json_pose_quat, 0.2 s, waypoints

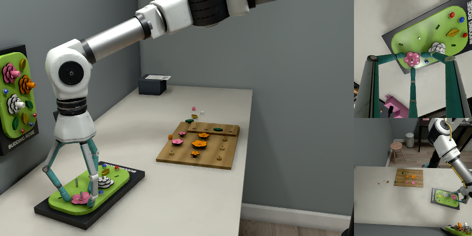R 632 59 822, 0 0 -100, -89 -45 0, 53, tips 0 -33 199, 29 16 199, -29 17 199. Base. Camera 243 655 1260, 25 -90 -35, -96 -27 -1
{"arm": {"position": [0.632, 0.059, 0.822], "rotation": [0.000, 0.851, -0.526, 0.001], "gripper": 0.053, "thumb": [0.000, -0.033, 0.199], "index": [0.029, 0.016, 0.199], "middle": [-0.029, 0.017, 0.199]}, "base": [0.000, 0.000, 0.000]}

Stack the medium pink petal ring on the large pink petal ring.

{"arm": {"position": [0.632, 0.057, 0.841]}}
